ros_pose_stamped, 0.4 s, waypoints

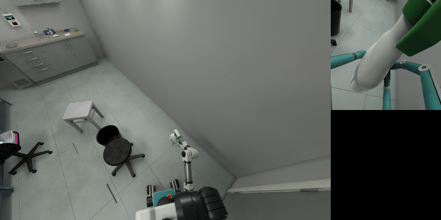R 579 -207 717, 82 29 -49, 34 -94 0, 37, tips 0 -53 198, 3 9 195, -9 8 197. Base. Head -10 52. Camera 109 -19 1828, 60 -10 -79, -17 -99 0
pose: {position: {x: 0.5794, y: -0.2073, z: 0.7174}, orientation: {x: -0.851, y: -0.150, z: -0.495, w: 0.086}}
gripper: {position: 0.0366}
thumb: {thumb_x: 0.0000, thumb_y: -0.0533, thumb_z: 0.1982}
index: {index_x: 0.0028, index_y: 0.0085, index_z: 0.1953}
middle: {middle_x: -0.0087, middle_y: 0.0080, middle_z: 0.1968}
base: {forward: 0.0000, left: 0.0000, turn_left: 0.000}
head: {pan: -0.173, tilt: 0.909}

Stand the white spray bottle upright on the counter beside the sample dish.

pose: {position: {x: 0.5777, y: -0.2070, z: 0.7629}, orientation: {x: -0.854, y: -0.149, z: -0.491, w: 0.088}}
gripper: {position: 0.0218}
thumb: {thumb_x: 0.0000, thumb_y: -0.0052, thumb_z: 0.1881}
index: {index_x: 0.0017, index_y: -0.0215, index_z: 0.1873}
middle: {middle_x: 0.0052, middle_y: -0.0220, middle_z: 0.1838}
base: {forward: 0.0000, left: -0.0002, turn_left: 0.000}
head: {pan: -0.172, tilt: 0.908}
